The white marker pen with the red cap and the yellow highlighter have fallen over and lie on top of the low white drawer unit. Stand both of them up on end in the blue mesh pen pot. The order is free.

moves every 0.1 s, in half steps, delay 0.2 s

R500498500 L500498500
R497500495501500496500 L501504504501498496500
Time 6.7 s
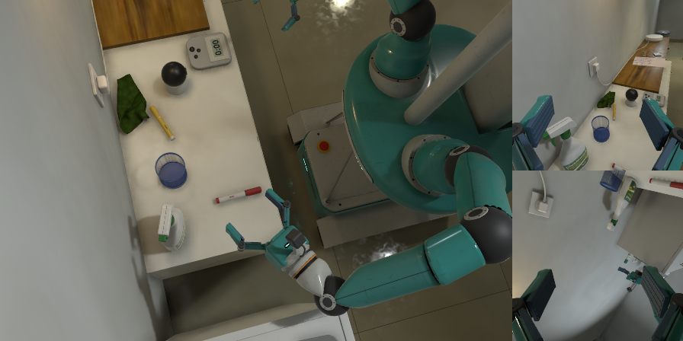C575 R528794430443509418577542452096e576718474 L511743290432512572573512567096e608700272

R489504489503500489500 L504514507501496487500
R475510476508500477500 L506534515499492473500
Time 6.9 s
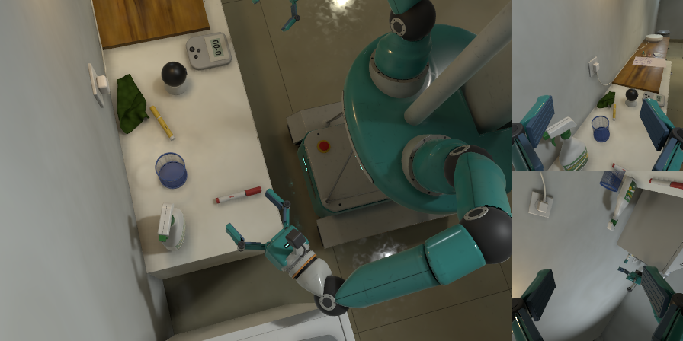C575 R528794430443509418577542452096e576718474 L511743290432512572573512567096e608700272

R460518459513502463500 L511556524499488459500
R443528443518506452500 L514580536500480444500
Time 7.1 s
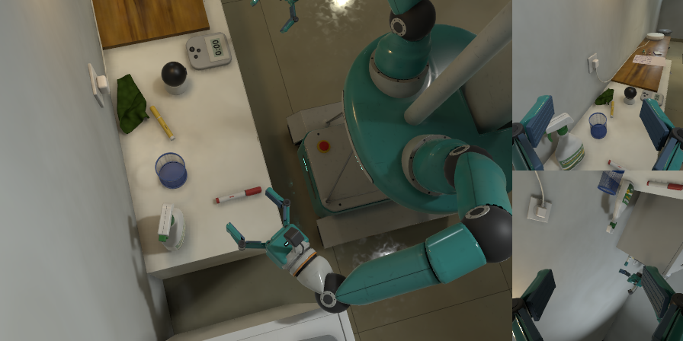C575 R527795428444514418579539452096e576718473 L512746291431516571572507569096e609699272

R430536430522510442497 L516602543497474435493
R422542423523520438500 L519612547493470434500
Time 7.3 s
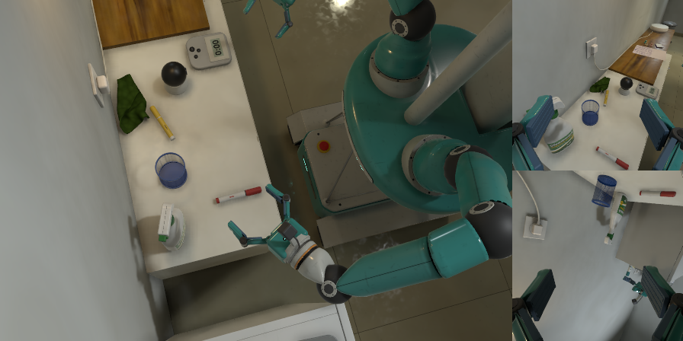C575 R522798423446526420584529454096e574714469 L513753294431528567569495572096e610698273

R419542420523528440495 L519616547488468437483
R417542423524536444500 L521616546486466446500
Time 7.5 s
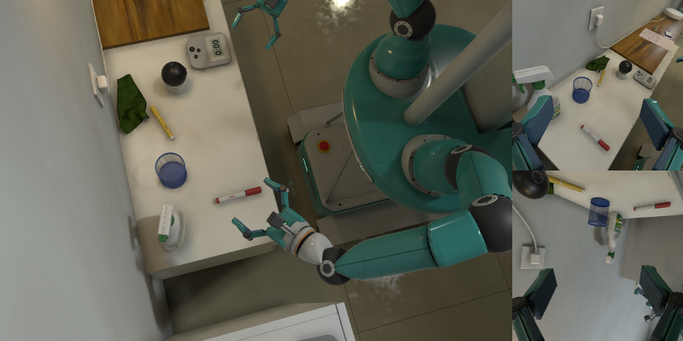C575 R514802415451544425587514452093e570710462 L514765299434545560558480579094e610696276

R417544423524544448495 L518616545483464453487
R417546423526554456500 L520616544481464460500
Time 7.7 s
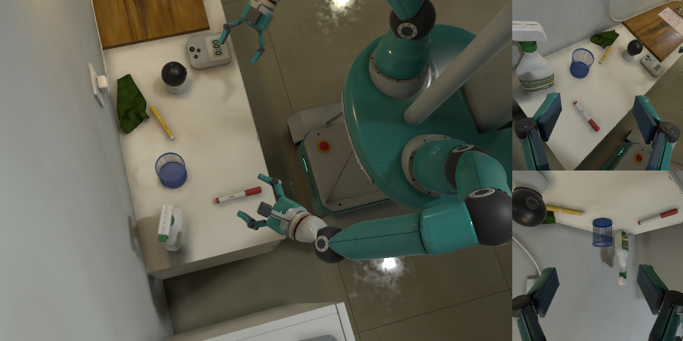C575 R505807407455560434582500443088e565708454 L516778304439562550543473586079e608696279

R417548423525560462500 L516614545479464468500
R441534441518548473500 L514584531482474480500
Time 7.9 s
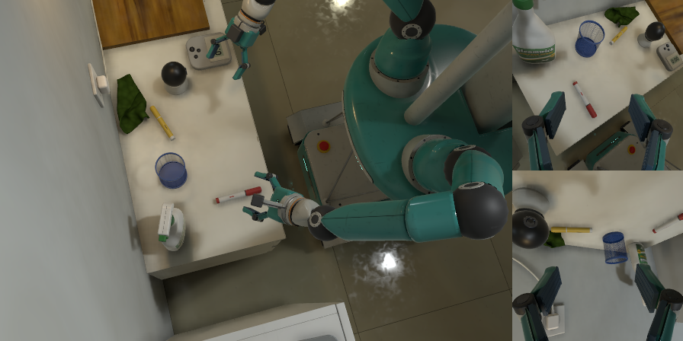C575 R496813398457573447571492430084e559708445 L518790309445574538527472592070e603696281

R472512472509524487500 L510540514
L505504503498498499500
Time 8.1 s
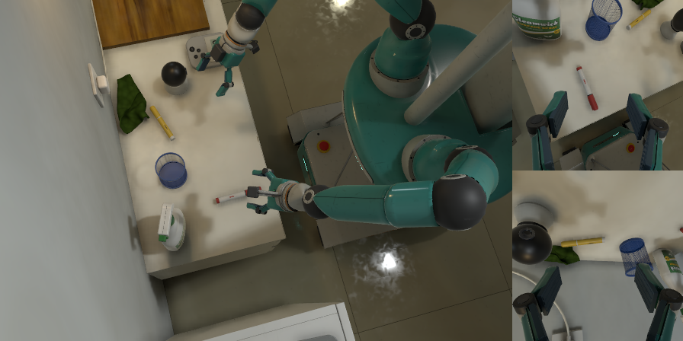C575 R488818390458583463554490416084e551710435 L520802314449582526512477596069e596699285

hold
L500498500500500500500
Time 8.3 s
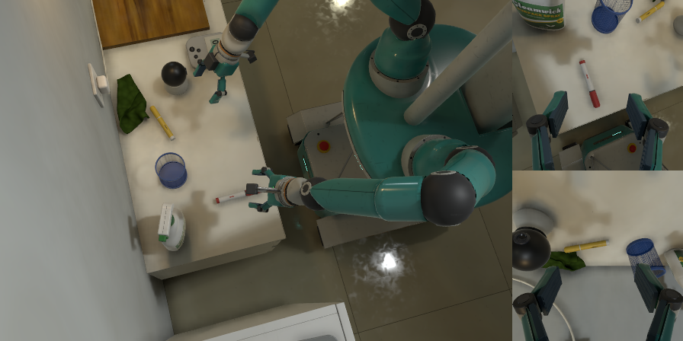C575 R487819389458585468548491413084e549712429 L520805314450584523509479597069e593700287

hold
hold
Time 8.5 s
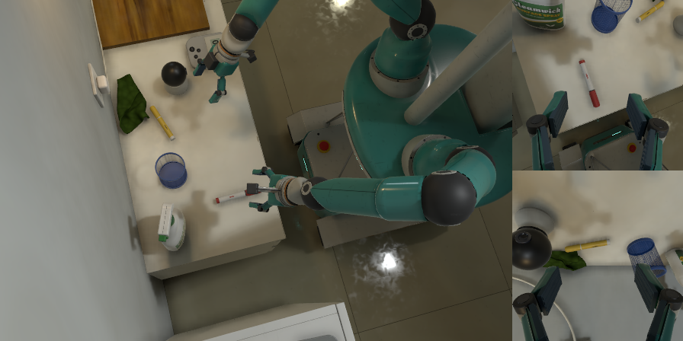C575 R486819389458585468548491413084e549712429 L520805314450584523509479597069e592700287

R498500499500502500496 L502502501498498499491
R491504490503510497500 L505514505495496497500
R483510484505518497500 L504522509495494497500
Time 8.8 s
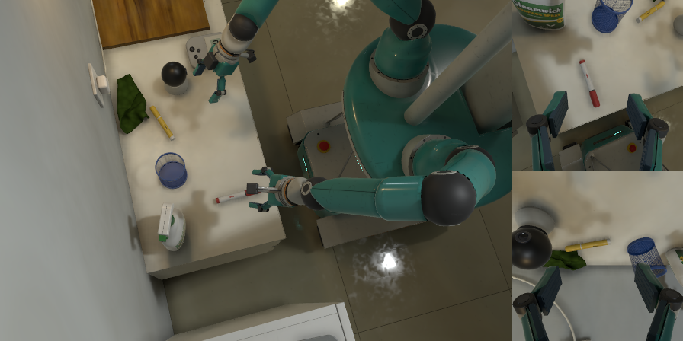C575 R486819389458585468548491413084e549712429 L520805314450584523509479597069e592700287

R478512481506522498500e481512468 L503526510495492497500e474510513
R478512481506524500500e478512464 L505528511493492498500e469508514
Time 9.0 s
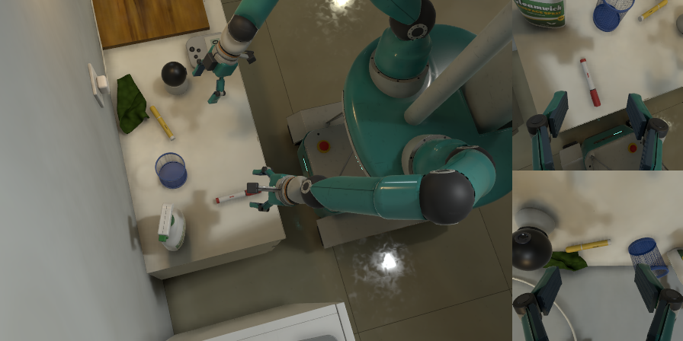C575 R485819388458586470546491411084e548712428 L521806315451585521508480598066e591700288

R476508479506522500500 L503524512493492498500
R478514479505522497500 L505530511493492496500
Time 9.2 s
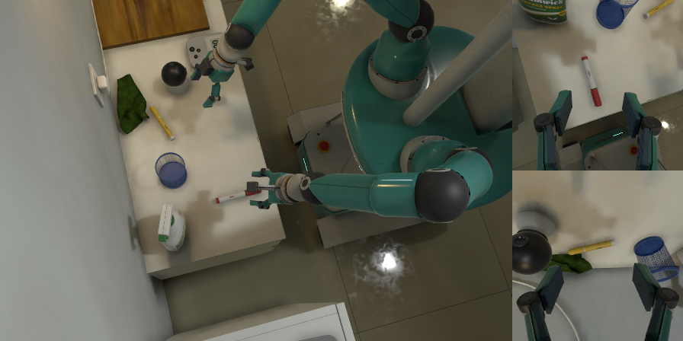C575 R484821387458587474540492409080e547715425 L521809315451585519505481598060e590702289

R475516476505528497496 L505536511491490496490
R456530460510552499500 L508562521485484498500
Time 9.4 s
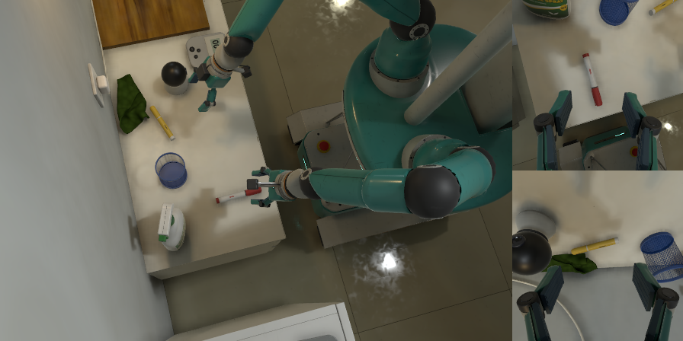C575 R481823384456587481531495405080e544716421 L521813317452586515502484599060e586703291

R440548446514576505500 L512588528482478501486
R442556445513588509500 L511592526483476505500
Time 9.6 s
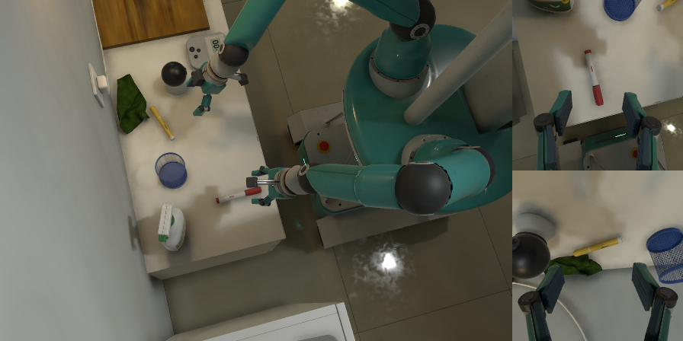C575 R479824382456588485524496403079e542718417 L522815318453587511499487599060e583705293

R453552456510588514500 L508578521486476510500
R469546469507578517500 L506562515491480513500
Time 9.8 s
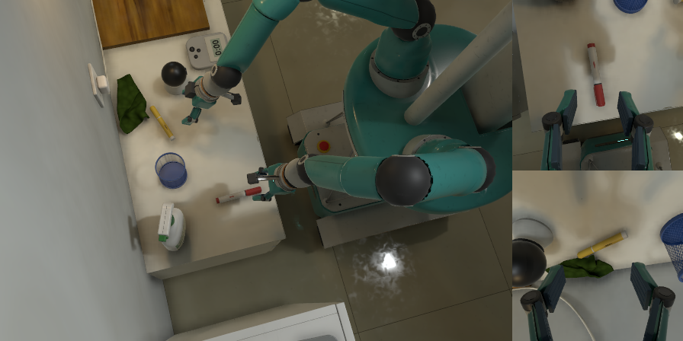C575 R472830376454588503495501400076e538726405 L523826321452588500490494599046e575711299

R480542480505562517497 L504548509495484512500
R491530490502542514500 L503530505496490509500
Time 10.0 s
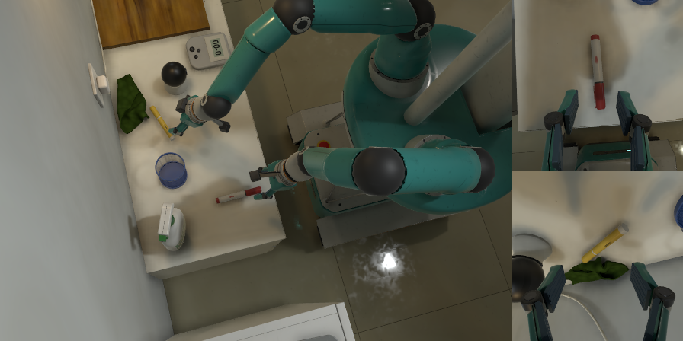C575 R466836371454586522463504407076e535738393 L523835323450586492482499598046e568718304

R497518497501526510500 L501516502498494507500
L500506500
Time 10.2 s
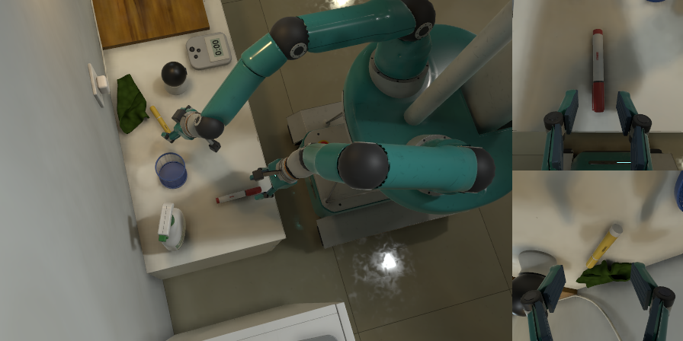C575 R465840369455584532446503416076e535749385 L524840324448584488477500597046e564724308

R500500500501504502500
hold
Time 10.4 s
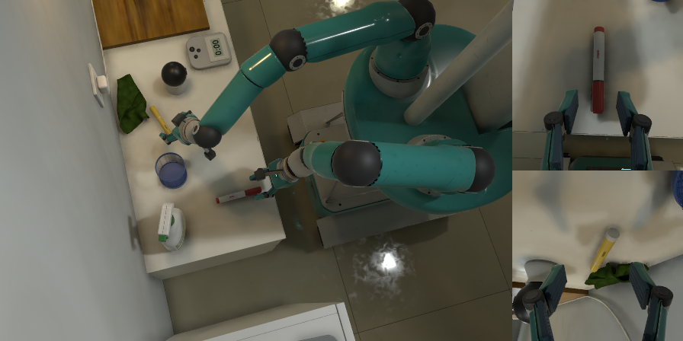C575 R464843368456582538435501424074e535754383 L524842325446583485474500597046e563727310

hold
hold
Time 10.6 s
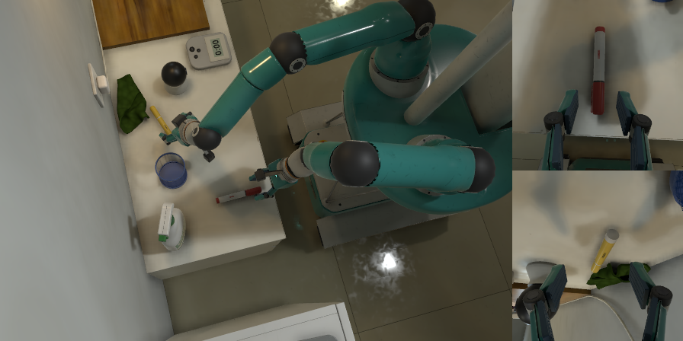C575 R464843368457581540433500426073e535755382 L524843325445582485473500596046e562728310

hold
hold
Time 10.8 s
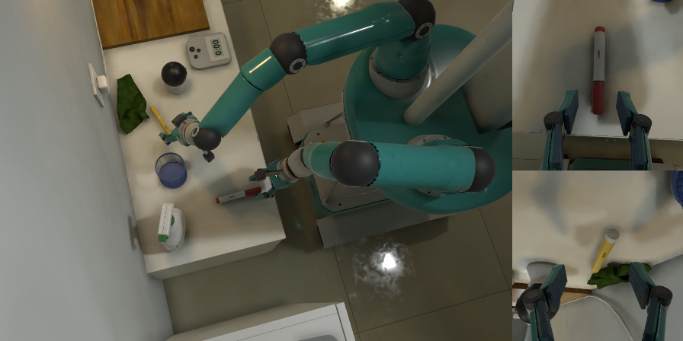C575 R464843368457581540433500426073e535755382 L524843325445582485473500596046e562728310

hold
R502494499
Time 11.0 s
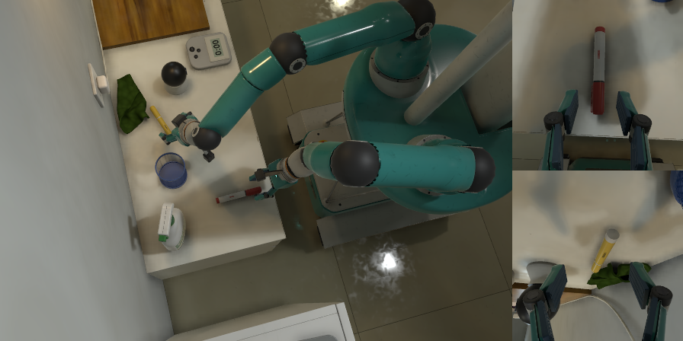C575 R464843368457581540433500426073e535755382 L524843325445582485473500596046e562728310

L502496499
hold
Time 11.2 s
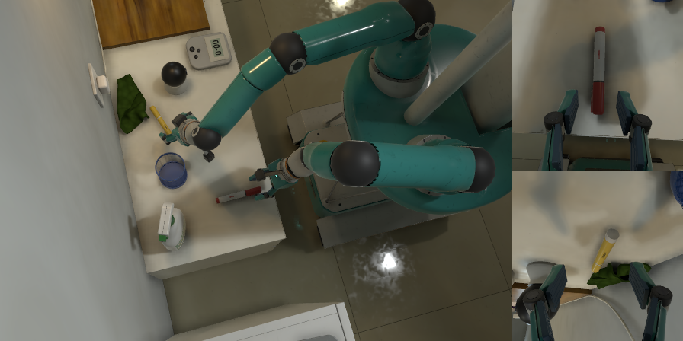C575 R464843368457581540433500426073e535755382 L524843325445582485473500596046e562728310

hold
R501500502 L501500502
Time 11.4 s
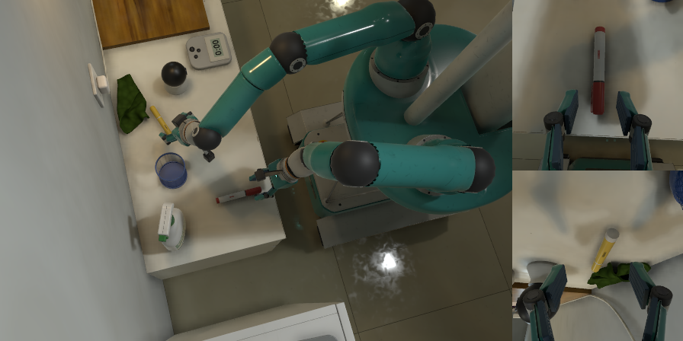C575 R464843368457581540433500426073e535755382 L524843324445582485473500596046e562727310

R501518504 L501520502
R502538506 L501538502
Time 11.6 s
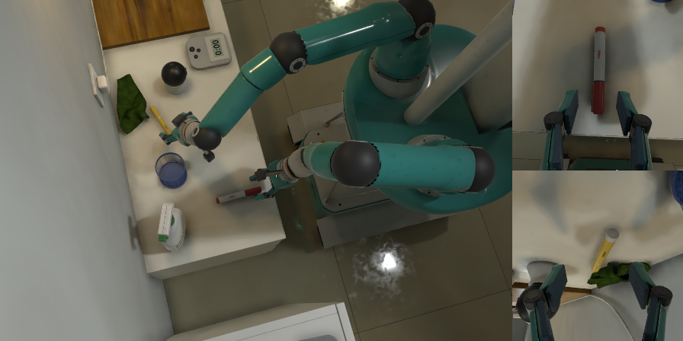C575 R464843368457581540433500426073e535755382 L524843324445582485473500596046e562727310

R503544503 L501542502
R501532502 L501530502
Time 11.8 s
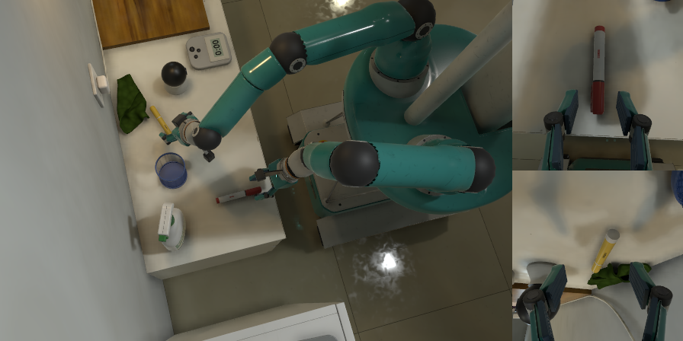C575 R464844369457581540433500426073e535756382 L524845325445582485473500596046e562729310

R500514500 L501514502
R500502500
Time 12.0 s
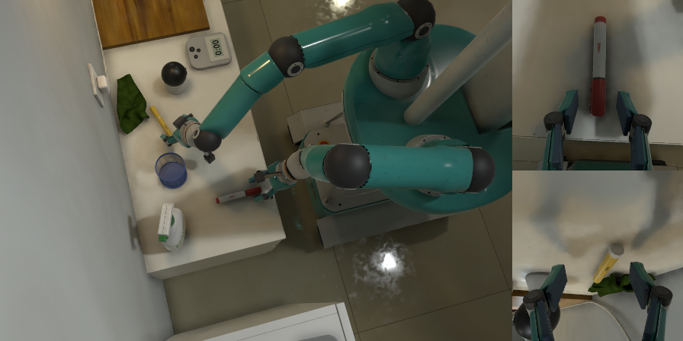C575 R464850369457581540433500426073e535760382 L524850325445582485473500596046e560734310

hold
R502498499500500500460 L502498499500500500460
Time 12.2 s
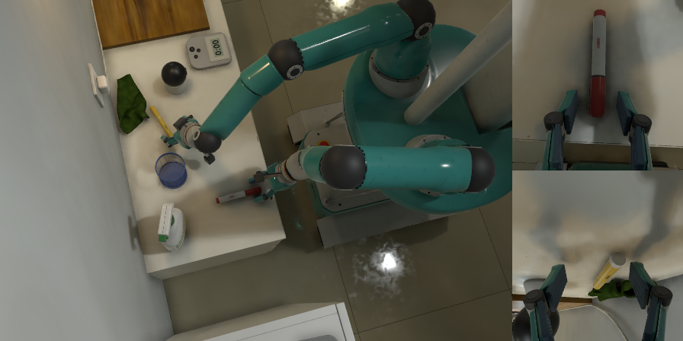C575 R464852369457581540433500426073e535762382 L524852325445582485473500596046e559736310

R502498499500500500460 L502498499500500500460
R502498499500500500460 L500498500500500500460
